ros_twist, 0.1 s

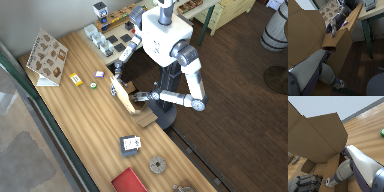R 341 -114 863, 6 91 -40, 98 -12 -13, 96, tips 22 -11 122, 21 106 124, 4 106 125, -12 107 121, -28 104 102. L 245 18 809, 4 -20 -98, -67 72 -18, 87, tips 15 5 125, 21 -98 126, 4 -95 124, -12 -99 121, -28 -98 106. Base. Camera 759 661 2244, -33 -39 -86, -77 63 2

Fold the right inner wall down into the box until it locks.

right_twist: {linear: {x: 0.003, y: -0.001, z: -0.001}, angular: {x: 0.00, y: 0.00, z: 0.00}}
right_gripper: {position: 0.087}
right_thumb: {thumb_x: -0.010, thumb_y: 0.002, thumb_z: 0.001}
right_index: {index_x: 0.000, index_y: 0.000, index_z: 0.000}
right_middle: {middle_x: 0.000, middle_y: 0.000, middle_z: 0.000}
right_ring: {ring_x: 0.000, ring_y: 0.000, ring_z: 0.000}
right_little: {little_x: 0.000, little_y: 0.000, little_z: 0.000}
left_twist: {linear: {x: 0.006, y: -0.005, z: 0.186}, angular: {x: -0.15, y: 0.15, z: 0.10}}
left_gripper: {position: 0.093}
left_thumb: {thumb_x: 0.000, thumb_y: 0.000, thumb_z: 0.000}
left_index: {index_x: 0.000, index_y: 0.000, index_z: 0.000}
left_middle: {middle_x: -0.002, middle_y: -0.009, middle_z: 0.001}
left_ring: {ring_x: 0.000, ring_y: 0.000, ring_z: 0.000}
left_little: {little_x: 0.000, little_y: 0.000, little_z: 0.000}
cmd_vel: {linear: {x: 0.000, y: 0.000}, angular: {z: 0.00}}
